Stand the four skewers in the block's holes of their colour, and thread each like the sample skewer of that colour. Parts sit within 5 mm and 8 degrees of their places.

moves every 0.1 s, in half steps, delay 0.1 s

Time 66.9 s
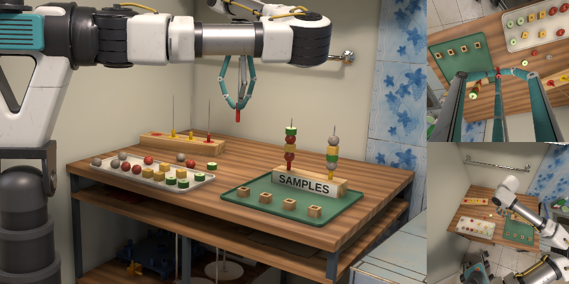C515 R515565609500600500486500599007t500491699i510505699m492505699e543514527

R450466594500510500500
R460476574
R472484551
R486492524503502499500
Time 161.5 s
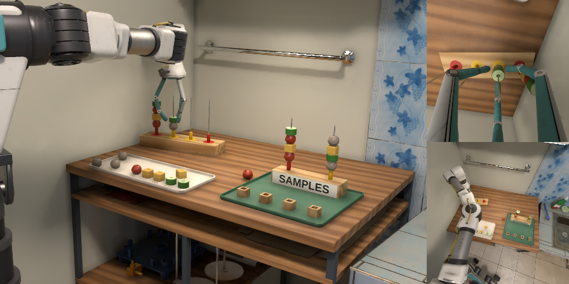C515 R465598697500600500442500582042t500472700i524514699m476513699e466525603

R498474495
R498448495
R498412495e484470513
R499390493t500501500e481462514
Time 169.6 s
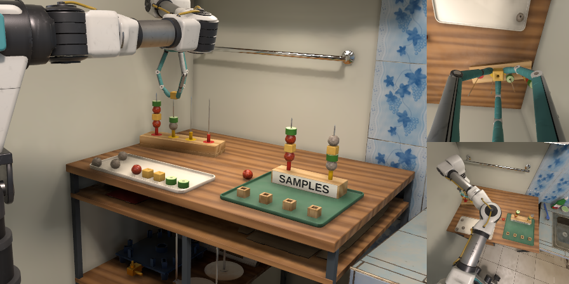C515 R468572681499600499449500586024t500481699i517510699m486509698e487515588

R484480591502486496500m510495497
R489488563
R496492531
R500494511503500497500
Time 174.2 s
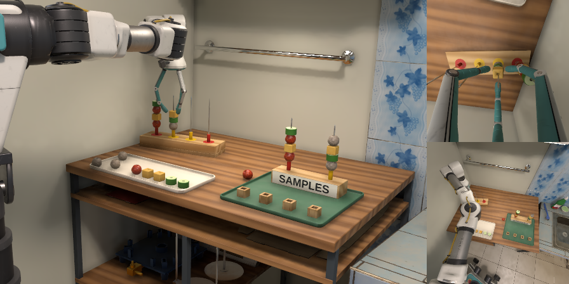C515 R465588698500600500444500583042t500473699i523513699m476514699e466522604

R490398483
R480412470
R464442452
R451474436
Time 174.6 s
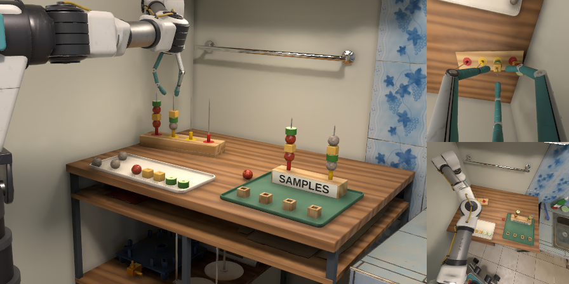C515 R463572695500600500444500583042t500473699i523513699m476514699e467517603

R437510422
R431538411
R426560406
R427572409
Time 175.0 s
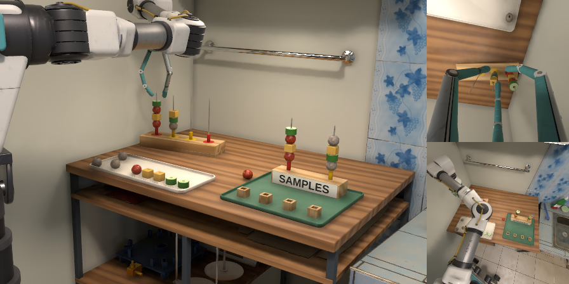C515 R451576681501600501444500583042t500473699i523513699m476514699e481519593

R430580414498498504500
R431586415
R433588416
R434588418
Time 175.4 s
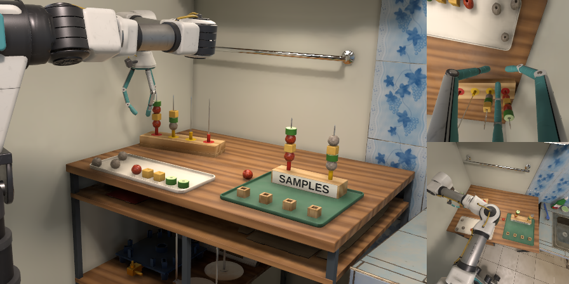C515 R439591667501600501443500582042t500473699i523513699m476514699e488519587

R439584423
R443580429
R457560443
R469540461
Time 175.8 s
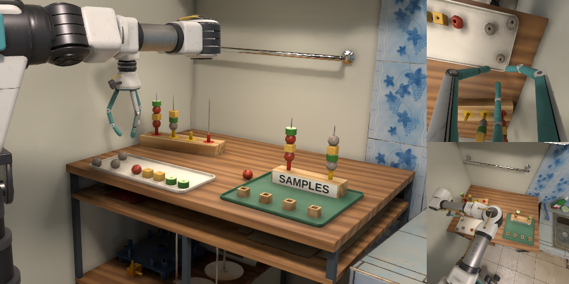C515 R429605655500600500443500582042t500473699i523513699m476514699e489520585

R483518478
R490508487
hold
hold
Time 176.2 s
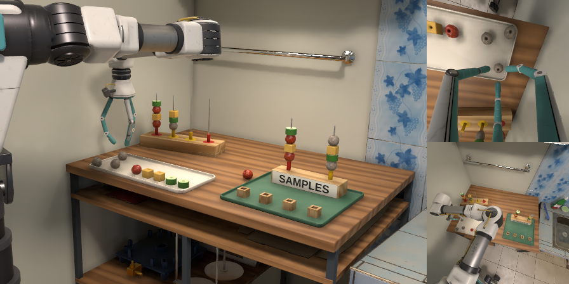C515 R427608652500600500443500582042t500473699i523513699m476514699e490521585

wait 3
R501498498
R500498500
hold
hold
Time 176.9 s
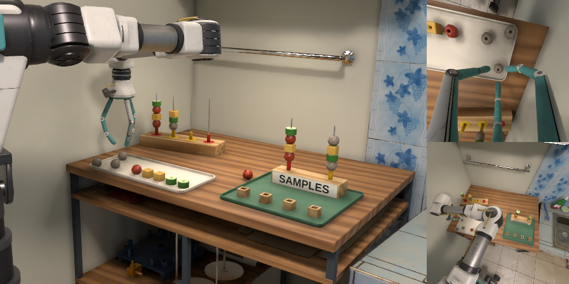C515 R427608652500600500443500582042t500473699i523513699m476514699e489521585

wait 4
R501510498500494500500
R498524499500488500500
R498542499500484500500
R497550501501486498500
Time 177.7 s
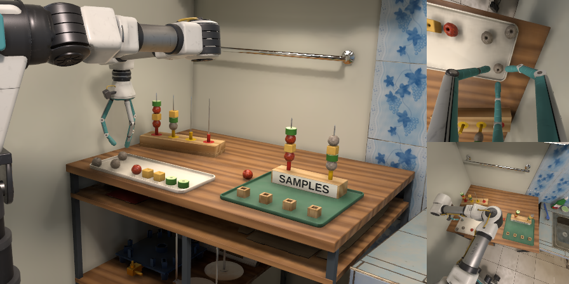C515 R427611653500600500440500580042t500473699i523513699m476514699e489522586

R498546499
R499538497
R499522497
hold
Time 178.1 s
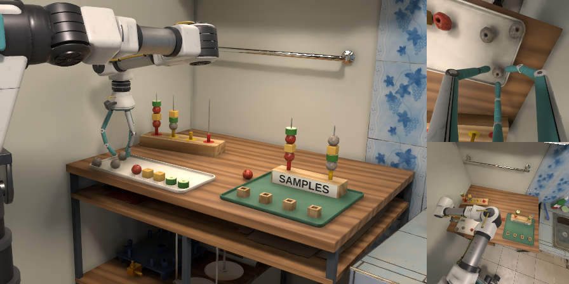C515 R427619653500600500436500577042t500473699i523513699m476514699e488524587

hold
Rt500502500i498499500m501499500
Rt500504500i497498500m506496500
Rt500504500i497498500m503498500
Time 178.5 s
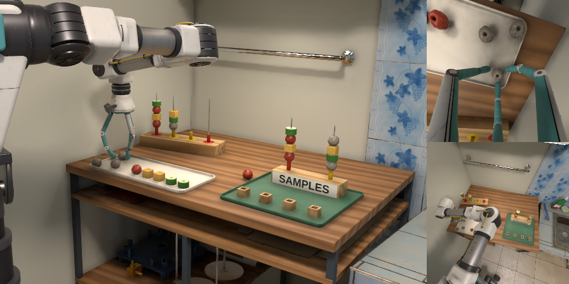C515 R427620653500600500436500577038t500475699i522513699m478513699e487524587

Rt500504500i497498500m503498500
Rt500504500i497498500m503498500
Rt500504500i497498500
Rt500501500i499500500m500500501
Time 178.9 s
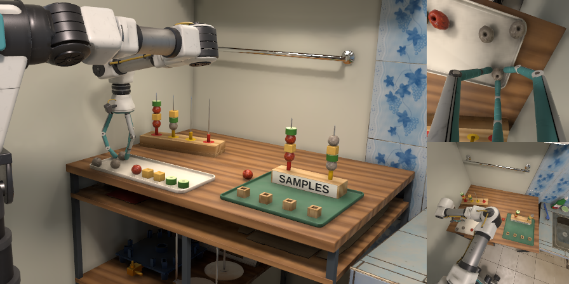C515 R427620653500600500436500577029t500480699i518511699m482510699e487524587

Rt500505499i494497499m505497499
Rt500509497i489493496m510494496
Rt500505499i493496498m506496498
Rt500505499i493495498m507496498
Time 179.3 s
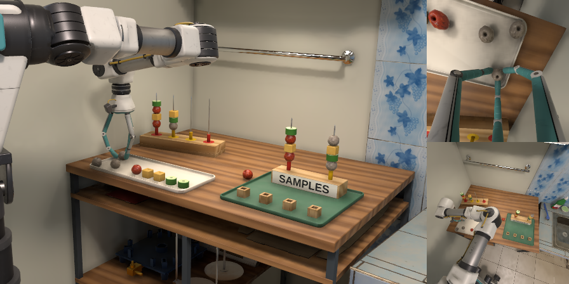C515 R427620653500600500436500577025t500481699i517510699m484510699e487524587

Rt500506498
hold
Ri492495497
hold
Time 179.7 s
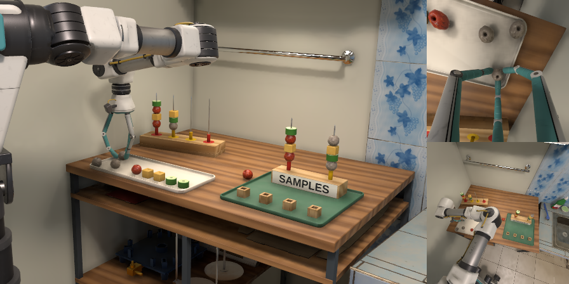C515 R427620653500600500436500577025t500482699i517510699m484510699e487524587

hold
R501478498
R504456502m507495497
R511422511
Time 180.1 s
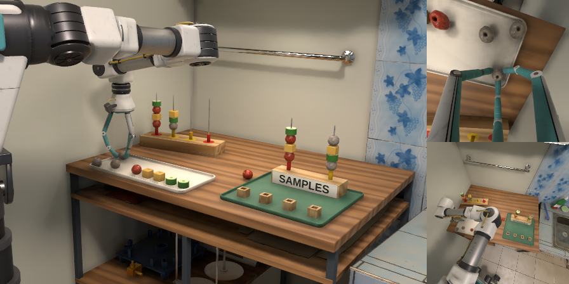C515 R427617653500600500436500577025t500481699i516510699m483510699e488523586

R518398520
R529386534500502500500
R537386541
R546392552500504500500
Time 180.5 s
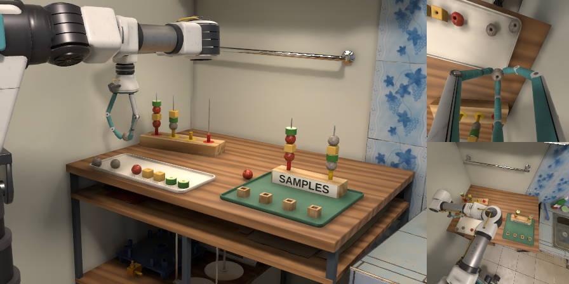C515 R431602657500600500436500577025t500481699i516510699m484509698e489521586

R551396558500504500500
R557404567500506500500
R559412570498506499500
R564422575500506500500
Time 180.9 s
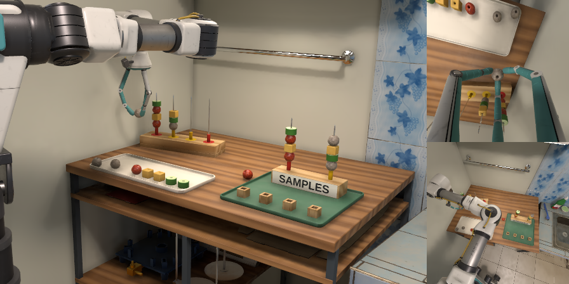C515 R441583670499600500439500579025t500481699i516510699m484509698e486520589

R569428579501506498500e453498541
R574438583t500507498i490493496m508494497
R574446587501504498500t500509498i489492496m510493497
R572460587501504498500
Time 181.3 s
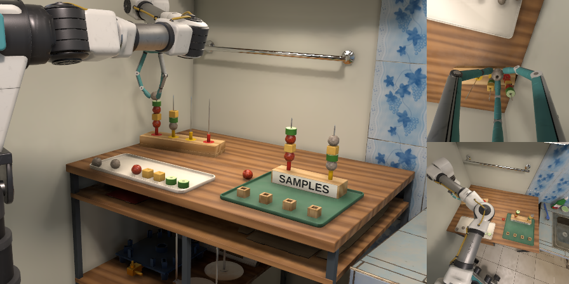C515 R452573682499600500441500581025t500481699i516510699m483509698e480519594

R566472580t500509497
R551482558
R535488536
R519494517
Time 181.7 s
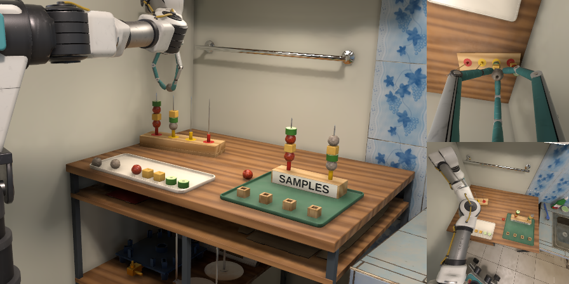C515 R464569696499600499442500582024t500481698i516509699m484509699e463516605

R511496505
hold
hold
R498498495501502498500
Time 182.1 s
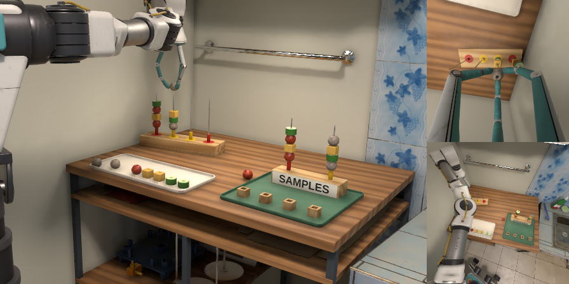C515 R465569698500600500442500581024t500481698i516509699m484509699e461516606

hold
hold
R499496493
hold
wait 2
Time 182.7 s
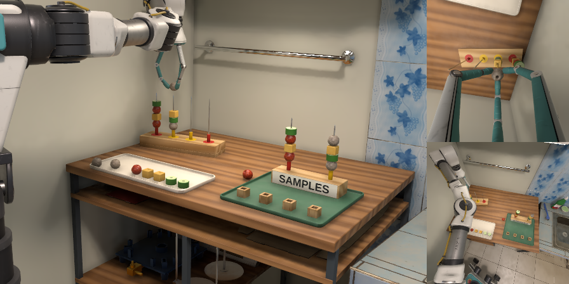C515 R465569698500600500443500582024t500481698i516509699m484509699e460516607

hold
R498498490
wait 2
R497496492
hold
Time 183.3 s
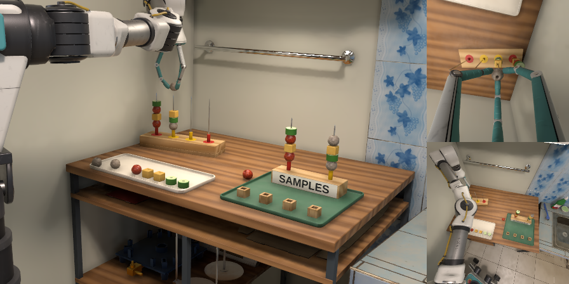C515 R465569697500600500443500582024t500481698i516509699m484509699e461516606

hold
R499502493
R498510495
R496516494
R496520494
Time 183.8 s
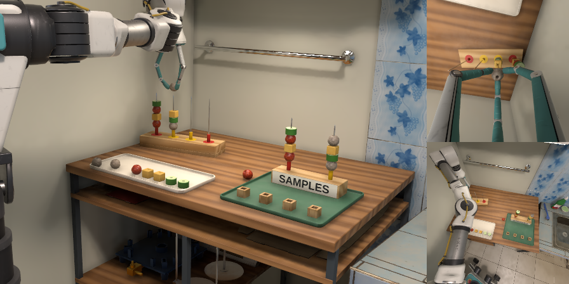C515 R465570697500600500443501582024t500481698i516509699m484509699e461517606

R499524493
R499530493
R499548493
R499566493
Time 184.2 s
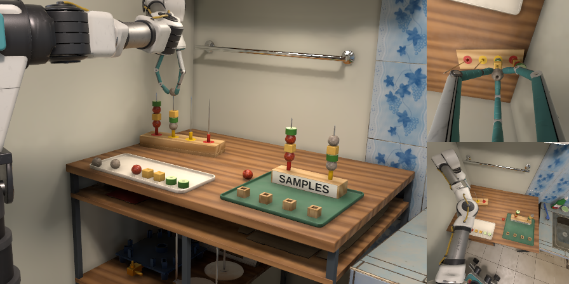C515 R465575697500600500443501582024t500481698i516509699m484509699e463519605

R500564494
R500550496t500506499i492494497m508495498
R498526495t500502499i497498499m503498499
Rt500499500i501500500m499500500
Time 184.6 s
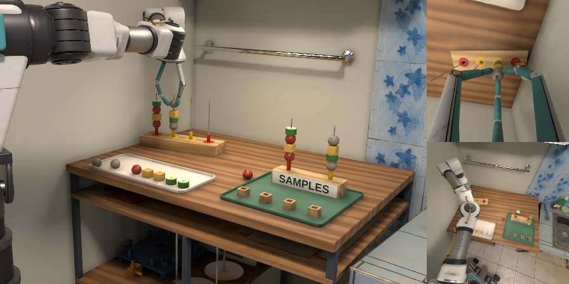C515 R465585697501600500443501582025t500481699i516509699m484509699e464523604

Rt500499500i501501500m499501500
Rt500499500i502501500m498501500
Rt500498500i502501500m498501500
Rt500495500i504502500m496502500
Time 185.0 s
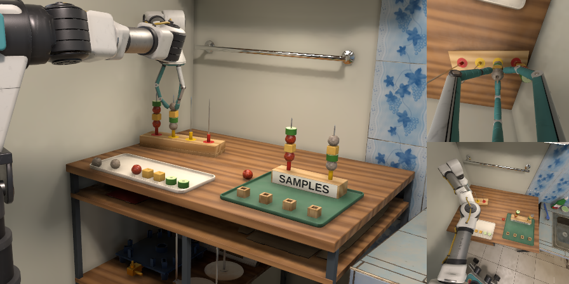C515 R465586697500600500443500582029t500479699i518511699m482510699e464523604

Ri504502500m496503500
Rt500496500
Rt500498501i502501501m498501501
hold
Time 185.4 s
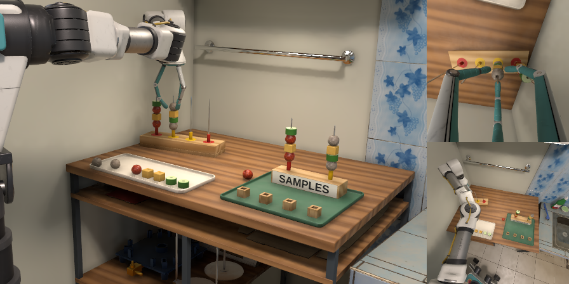C515 R465586697500600500443500582041t500473700i523513700m477513700e464523604

Rm499500500
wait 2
R498478495
R496460494
R484450491
R466456484e501486498
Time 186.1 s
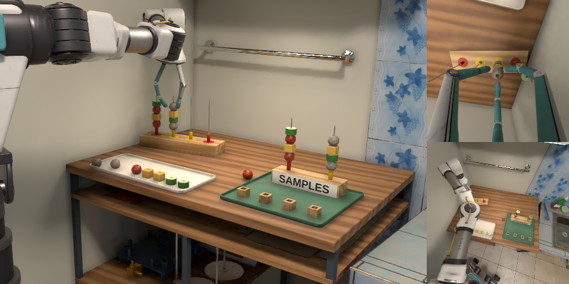C515 R465583697500600500443500582041t500473700i523513700m476513699e464522605

R436472467
R409486449
R395502426
R396514411
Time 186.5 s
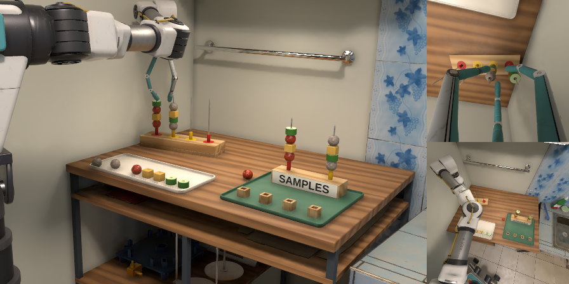C515 R453579692501600500443500582041t500473700i523513700m476513699e470522601

R409524397
R421530387
R434536379
R447540374498500504500
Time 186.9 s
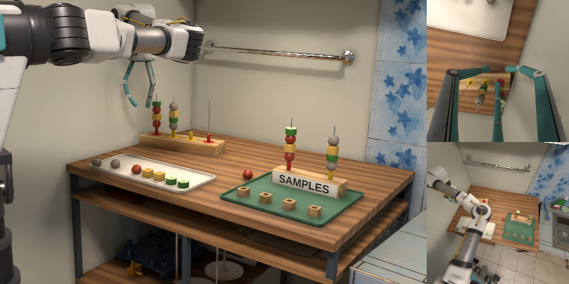C515 R438583676502600501443500582041t500473700i523513700m476513699e481522593

R458546372
R469552372
R473558372
R478562376
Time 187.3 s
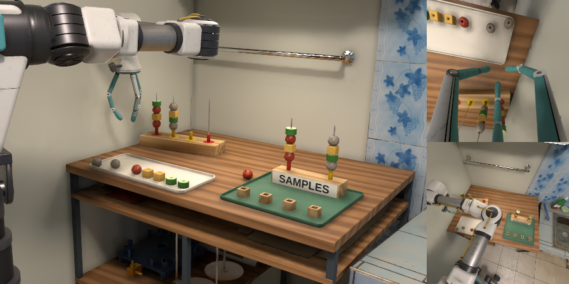C515 R430592654501600501443500582041t500473700i523513700m476513699e492518583

R479566383
R479568396
R480556422
R485540448
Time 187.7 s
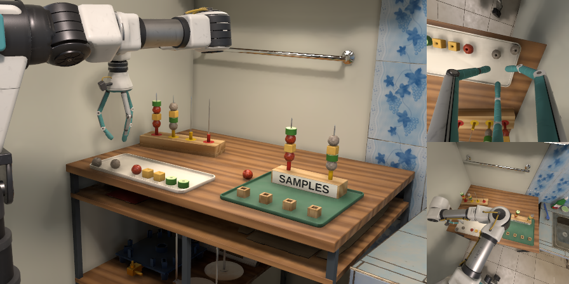C515 R426603635500600501443500582041t500473700i523513700m476513699e496514577

R490522472
R494510484
hold
hold
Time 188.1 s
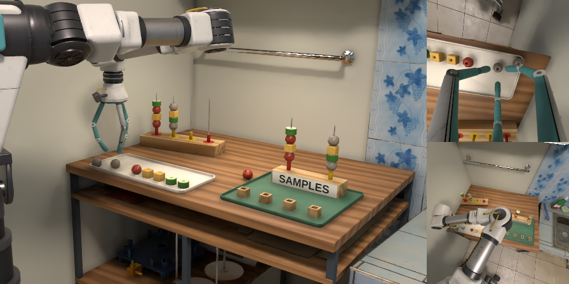C515 R425608630500600500443500582041t500473700i523513700m476513699e497514577

R499498497
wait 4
R499498502
hold
hold
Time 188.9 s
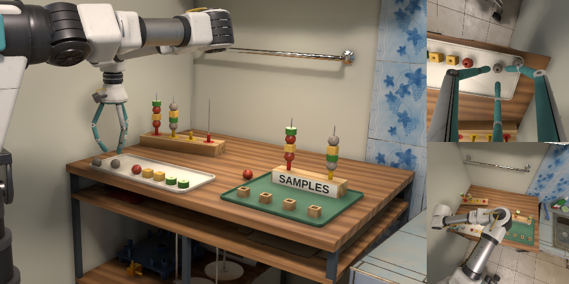C515 R425608631500600500443500582041t500473700i523513700m476513699e496515577

hold
hold
R501512498
R501526498
R501544498
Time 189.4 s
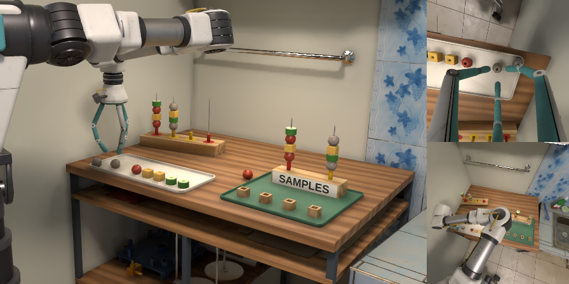C515 R425610631500600500443500582041t500473700i523513700m476513699e496515577

R501550498
R499548497
R499536497
R499522497
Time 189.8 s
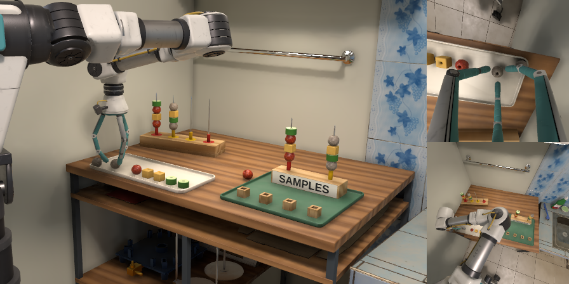C515 R425618631500600500443500582041t500473700i523513700m476513699e495517578

hold
hold
Rt500503500i497498500m502499500
Rt500505500i495497500m504498500
Rt500505500m504498500
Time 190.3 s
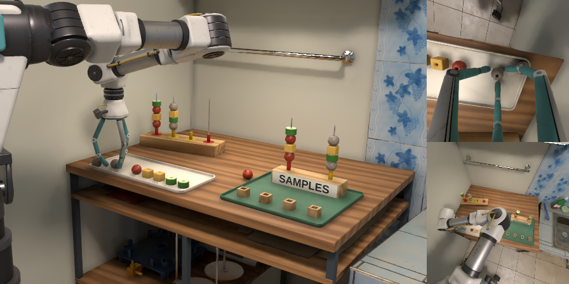C515 R425620631500600500443500582038t500475700i522513700m477513699e495518579

Rt500505500i496498500m504498500
Rm504498500
Rt500505499i494496498m505497499
Rt500508497i489493496m510495497
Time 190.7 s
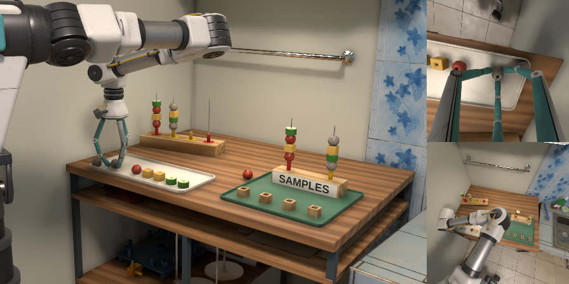C515 R425620631500600500443500582028t500480700i518510700m482510699e495518579

Rt500507498i491495497m507496498
Rt500507498i491495497m508496497
Ri491494497m508495497
Rt500507498
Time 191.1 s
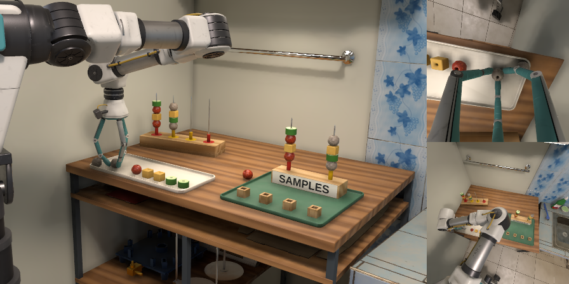C515 R425620631500600500443500582024t500482699i516510699m484510699e495518579

Ri490493497
Rm508494497
Rm509494497
R499494497t500508498
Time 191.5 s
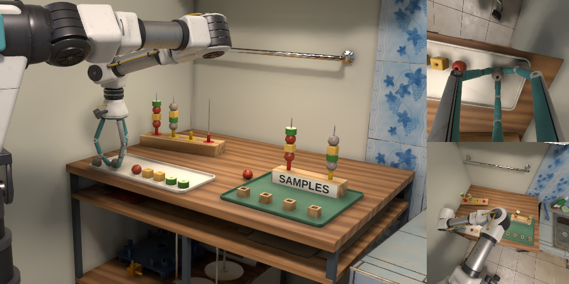C515 R425620631500600500443500582024t500482699i515510699m483509699e495518579

R503476499
R507452505
R520422519
R535404536
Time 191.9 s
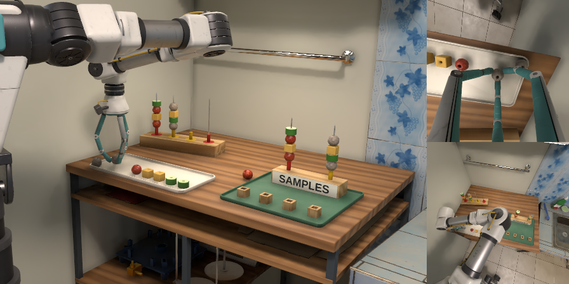C515 R426613632500600500443500582024t500482699i515510699m484509699e496515577

R549396553
R559398561
R567406569
R573414574
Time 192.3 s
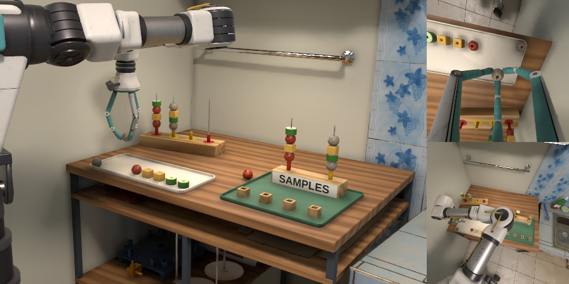C515 R436597643500600500443500582024t500482699i515510699m484509699e498512575

R575420579
R577426580
R578430583
R580436583
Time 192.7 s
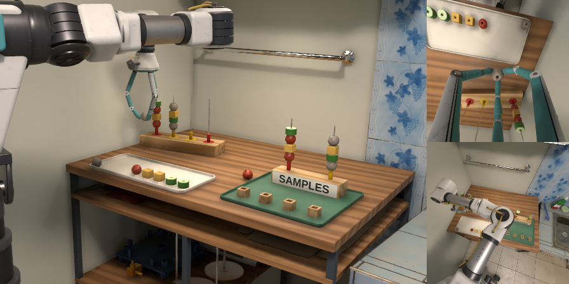C515 R449584657499600500443500582024t500482699i515510699m484509699e496513577

R581440586
R585444587t500507498i492493497m508495497
R586450590e447524558
R586454590e434520565
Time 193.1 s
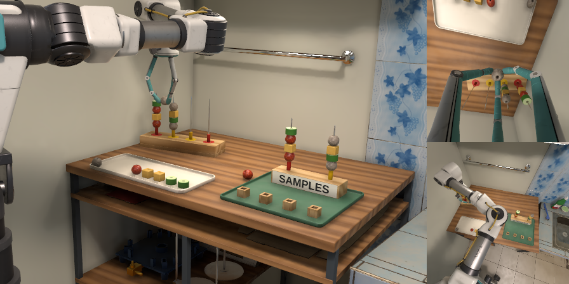C515 R462575670499600500443500582024t500482699i516509699m484509699e492516582

R584462589t500508498i490493497m509495498
R579470581i490492496m510494497
R560482560t500509498
R540488539t500508498i490493497m509494497
